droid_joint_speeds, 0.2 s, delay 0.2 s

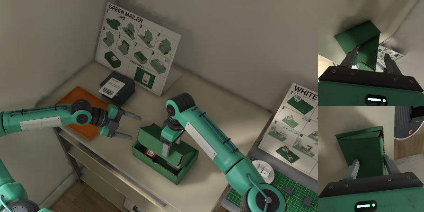R joints 96 0 -88 72 105 -96 -18, 569 117 933, -17 1 -99, -99 -1 17, 67. L joints 87 81 -92 122 102 -31 -76, 558 286 925, 54 -64 -55, 71 0 70, 74. Torso joints 509. Base. Camera 81 -187 1896, 50 37 -78, 59 -81 0

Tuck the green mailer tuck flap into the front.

[0.06, 0.09, -0.20, 0.58, -0.56, 0.35, 0.49, 0.40, 0.00, 0.08, 0.05, -0.03, 0.15, -0.09, -0.14, 0.33, 0.000, 0.000, 0.000, 0.00]
